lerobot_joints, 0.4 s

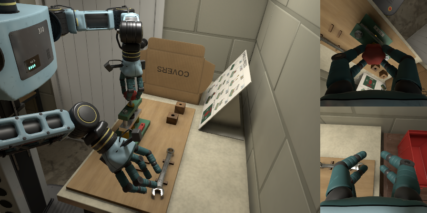R joints 87 74 -105 127 -153 59 -8, 533 -287 993, 76 -9 -65, -11 -99 0, 29, tips 19 -22 131, 19 23 131, -19 23 131, -19 -23 131. L joints 93 27 -87 105 -86 94 -161, 419 45 1045, 0 0 -100, -51 86 0, 31, tips 19 24 130, 19 -24 130, -19 -22 130, -19 22 130. Torso joints 739. Base. Camera 563 -669 1443, -4 85 -52, 99 9 7
{"right_j1.pos": 86.8, "right_j2.pos": 74.0, "right_j3.pos": -105.1, "right_j4.pos": 127.3, "right_j5.pos": -153.2, "right_j6.pos": 59.3, "right_j7.pos": -8.0, "right_grip.pos": 26, "right_thumb_x.pos": 18.8, "right_thumb_y.pos": -22.5, "right_thumb_z.pos": 130.8, "right_index_x.pos": 18.6, "right_index_y.pos": 22.6, "right_index_z.pos": 131.2, "right_middle_x.pos": -18.6, "right_middle_y.pos": 22.7, "right_middle_z.pos": 130.6, "right_ring_x.pos": -18.6, "right_ring_y.pos": -22.5, "right_ring_z.pos": 131.0, "left_j1.pos": 93.1, "left_j2.pos": 27.2, "left_j3.pos": -86.6, "left_j4.pos": 105.4, "left_j5.pos": -86.4, "left_j6.pos": 94.0, "left_j7.pos": -160.8, "left_grip.pos": 28, "left_thumb_x.pos": 19.2, "left_thumb_y.pos": 23.7, "left_thumb_z.pos": 130.0, "left_index_x.pos": 18.6, "left_index_y.pos": -23.6, "left_index_z.pos": 130.4, "left_middle_x.pos": -18.6, "left_middle_y.pos": -21.7, "left_middle_z.pos": 130.0, "left_ring_x.pos": -18.6, "left_ring_y.pos": 22.0, "left_ring_z.pos": 130.3, "t1.pos": 739.4, "forward.pos": 0.0, "left.pos": 0.0, "turn_left.pos": 0.0}

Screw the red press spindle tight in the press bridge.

{"right_j1.pos": 86.8, "right_j2.pos": 74.1, "right_j3.pos": -105.2, "right_j4.pos": 127.3, "right_j5.pos": -153.2, "right_j6.pos": 59.3, "right_j7.pos": -8.1, "right_grip.pos": 26, "right_thumb_x.pos": 18.8, "right_thumb_y.pos": -22.5, "right_thumb_z.pos": 130.8, "right_index_x.pos": 18.6, "right_index_y.pos": 22.8, "right_index_z.pos": 131.2, "right_middle_x.pos": -18.6, "right_middle_y.pos": 22.2, "right_middle_z.pos": 130.6, "right_ring_x.pos": -18.6, "right_ring_y.pos": -22.9, "right_ring_z.pos": 131.0, "left_j1.pos": 93.1, "left_j2.pos": 27.3, "left_j3.pos": -86.5, "left_j4.pos": 105.6, "left_j5.pos": -86.2, "left_j6.pos": 93.8, "left_j7.pos": -158.5, "left_grip.pos": 30, "left_thumb_x.pos": 19.1, "left_thumb_y.pos": 26.1, "left_thumb_z.pos": 130.1, "left_index_x.pos": 18.6, "left_index_y.pos": -25.7, "left_index_z.pos": 130.4, "left_middle_x.pos": -18.6, "left_middle_y.pos": -23.9, "left_middle_z.pos": 130.0, "left_ring_x.pos": -18.6, "left_ring_y.pos": 24.4, "left_ring_z.pos": 130.4, "t1.pos": 739.4, "forward.pos": 0.0, "left.pos": 0.0, "turn_left.pos": 0.0}
